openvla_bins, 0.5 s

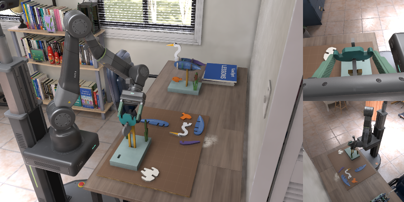R -106 72 1267, -21 94 -27, -95 -14 27, 83. Base. Camera 952, -3 -85 -52

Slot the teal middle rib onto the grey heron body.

128 137 133 128 128 128 169 128 128 128
